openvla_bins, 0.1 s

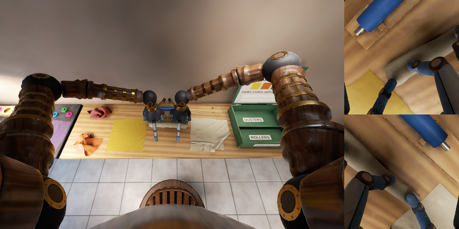R 52 47 956, -1 48 88, 99 10 -5, 41, tips 0 -31 179, 146 0 157, 0 30 178, -146 0 157. L -119 47 954, 1 48 88, 99 -10 4, 40, tips 0 30 179, 146 0 157, 0 -29 179, -146 0 157. Base. Head 0 56. Camera 871, 0 -55 -83

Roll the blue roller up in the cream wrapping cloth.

128 128 127 128 128 128 53 128 128 128 128 128 128 128 128 128 128 128 128 128 128 127 128 128 128 56 128 128 128 128 128 128 128 128 128 128 128 128 128 128 128 128 128
